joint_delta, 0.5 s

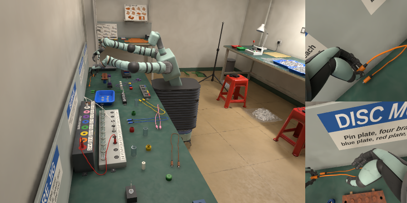R joints 117 35 -57 42 110 -80 95, 783 -21 192, -6 74 -66, 88 -27 -39, 29, tips 12 18 104, 20 60 105, 5 61 105. L joints 110 56 -78 79 71 -67 87, 786 162 98, 28 -6 -96, -96 -10 -27, 7, tips 13 -30 104, 20 -50 105, 5 -49 105. Torso joints 70. Base. Camera 434 1970 747, -10 -89 -45, -100 8 5

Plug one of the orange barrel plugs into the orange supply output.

R509452492470476524515501t500500500m500500500 L387508560662012539822493t501485495i499506497m500507497 T499
